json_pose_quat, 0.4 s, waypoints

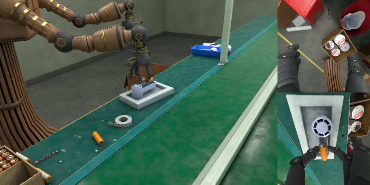R 703 -344 844, 9 11 -99, -61 79 3, 18, tips 0 -19 144, 23 78 145, 0 16 145, -23 78 145. L 699 237 910, 0 0 -100, 0 -100 0, 126, tips 0 76 145, 23 -74 147, 0 -74 147, -23 -74 147. Camera 548 -1466 1307, 10 90 -43, 99 -13 -5
{"right": {"position": [0.703, -0.344, 0.844], "rotation": [0.061, -0.322, 0.944, 0.039], "gripper": 0.018, "thumb": [0.000, -0.019, 0.144], "index": [0.023, 0.078, 0.145], "middle": [0.000, 0.016, 0.145], "ring": [-0.023, 0.078, 0.145]}, "left": {"position": [0.699, 0.237, 0.910], "rotation": [0.000, -1.000, 0.000, 0.000], "gripper": 0.126, "thumb": [0.000, 0.076, 0.145], "index": [0.023, -0.074, 0.147], "middle": [0.000, -0.074, 0.147], "ring": [-0.023, -0.074, 0.147]}}

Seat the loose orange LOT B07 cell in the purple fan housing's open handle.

{"right": {"position": [0.704, -0.344, 0.826], "rotation": [0.062, -0.322, 0.944, 0.038], "gripper": 0.003, "thumb": [0.000, -0.013, 0.142], "index": [0.023, 0.077, 0.145], "middle": [0.000, 0.005, 0.141]}}
